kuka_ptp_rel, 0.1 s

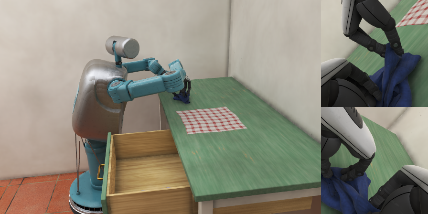R joints 129 36 -95 114 79 -62 47, 567 -57 858, 0 0 -100, 80 59 0, 0, tips 14 35 126, 20 50 126, 3 49 126. L joints 109 28 -81 127 46 -90 79, 543 27 832, 17 -5 -98, -94 28 -18, 14, tips 15 -32 124, 21 -61 125, 4 -62 125. Torso joints 81. Base. Camera 52 -1676 1451, 20 91 -37, 97 -23 -4

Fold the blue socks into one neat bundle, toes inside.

R: PTP_REL {A1 -0.16, A2 0.33, A3 -0.48, A4 1.73, A5 -1.62, A6 -1.11, A7 3.88}
R: GRIP(0.5)
L: GRIP(16.9)
L: SET_thumb({thumb_x 0.1, thumb_y 1.0, thumb_z 0.2})
